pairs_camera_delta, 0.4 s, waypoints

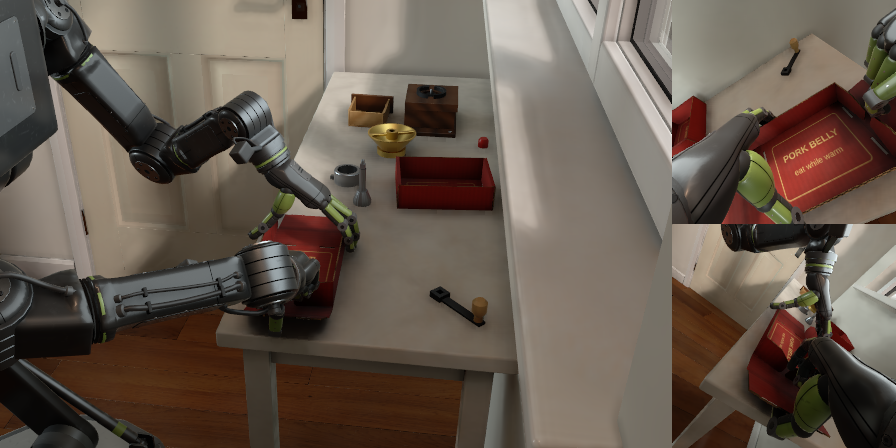R -77 121 1072, 3 71 71, 11 -70 70, 28, tips 16 17 106, 16 76 107, 6 44 74, -10 40 66, -22 39 60. L -54 35 1212, -8 93 36, -99 -11 7, 96, tips 15 32 110, 21 -124 111, 4 -126 112, -13 -125 109, -28 -118 91. Base. Camera 663, 0 -87 -50

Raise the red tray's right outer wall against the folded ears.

R: position x=+4 y=-43 z=+21 rotation rx=-9.3 ry=-0.6 rz=+1.1 grip=-1 thumb thumb_x=+0 thumb_y=+0 thumb_z=+0 index index_x=+0 index_y=+0 index_z=+0 middle middle_x=+0 middle_y=+0 middle_z=+0 ring ring_x=+0 ring_y=+0 ring_z=-1 little little_x=+1 little_y=+0 little_z=+0 | L: position x=+0 y=+2 z=+2 rotation rx=-0.2 ry=-0.1 rz=+0.1 thumb thumb_x=+0 thumb_y=-1 thumb_z=+1 index index_x=+0 index_y=+0 index_z=+0 middle middle_x=+0 middle_y=+0 middle_z=-1 ring ring_x=+0 ring_y=+0 ring_z=+0 little little_x=-1 little_y=+0 little_z=+0 | base forward=+0 left=+0 turn_left=+0.0
